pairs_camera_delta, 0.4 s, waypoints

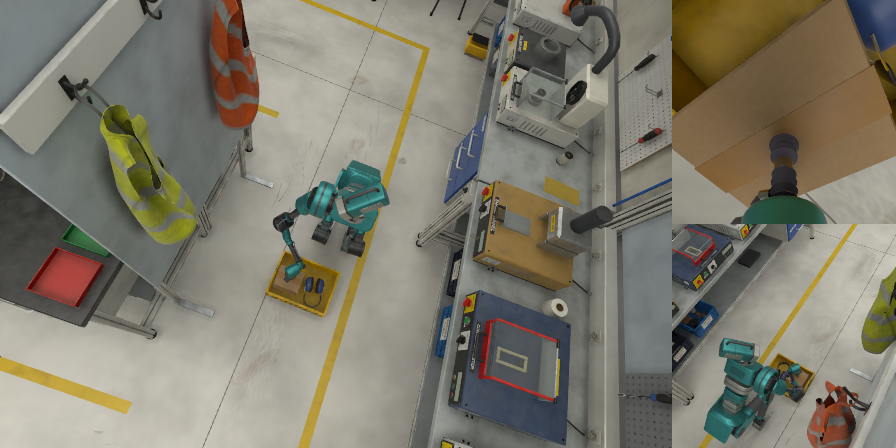R -288 339 2238, -18 37 91, 76 64 -11, 0. Camera 2356, 18 -37 -91

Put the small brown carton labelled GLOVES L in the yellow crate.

position x=-6 y=+11 z=+29 rotation rx=-0.1 ry=+0.0 rz=-0.2
